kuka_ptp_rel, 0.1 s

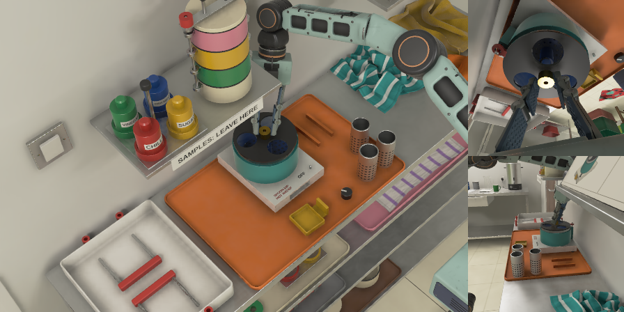R joints 17 71 51 45 -26 85 -124, 654 101 168, -20 35 -92, -68 -72 -12, 30. Torso joints 420. Base. Camera -203 831 1474, 50 -37 -78, -66 -75 -7

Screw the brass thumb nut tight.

PTP_REL {A1 2.86, A2 -3.02, A3 -0.70, A4 7.24, A5 1.58, A6 -6.85, A7 8.03}
GRIP(27.2)
